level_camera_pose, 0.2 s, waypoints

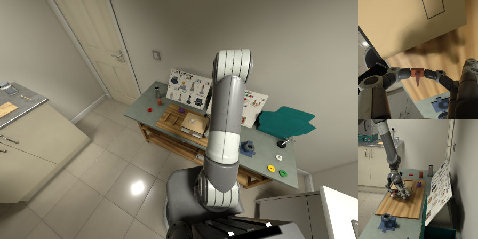R 259 826 494, 3 100 2, 78 -3 63, 28, tips 0 -28 157, 30 116 164, 0 23 159, -30 116 164. Base. Camera 906, 0 80 61, 100 0 0
R565707373503600502578497563028t500500500i500500500m500500500r500500500 B500500500

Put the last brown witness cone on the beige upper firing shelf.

R558695384502600500599498516025t500501499i500503497m500499499
